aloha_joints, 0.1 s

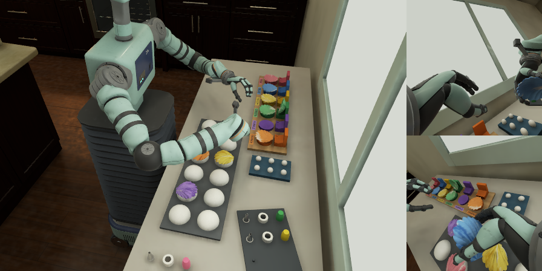R joints 53 56 -44 92 129 -76 70, 478 -123 1028, -54 70 -47, 81 27 -53, 72, tips 13 -8 104, 18 77 105, 3 76 105. L joints 32 37 -37 119 14 -32 72, 495 19 1072, 46 -69 -56, -66 16 -74, 34, tips 12 -16 105, 18 -63 106, 4 -62 105. Torso joints 301. Base. Camera 560 -1071 1811, -16 73 -66, 98 21 -1
[0.553, 0.647, -0.643, 2.083, 0.242, -0.566, 1.252, 0.42, 0.012, -0.016, 0.105, 0.018, -0.063, 0.106, 0.004, -0.062, 0.105, 0.924, 0.974, -0.766, 1.607, 2.243, -1.321, 1.219, 0.89, 0.013, -0.008, 0.104, 0.018, 0.077, 0.105, 0.003, 0.076, 0.105, 0.301, 0.000, 0.000, 0.000]

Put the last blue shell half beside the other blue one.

[0.518, 0.600, -0.634, 2.054, 0.229, -0.396, 1.253, 0.42, 0.012, -0.016, 0.105, 0.018, -0.063, 0.105, 0.004, -0.062, 0.105, 0.950, 0.832, -0.759, 1.480, 2.356, -1.355, 1.137, 0.71, 0.013, -0.003, 0.105, 0.018, 0.073, 0.105, 0.003, 0.074, 0.105, 0.301, 0.000, 0.000, 0.000]
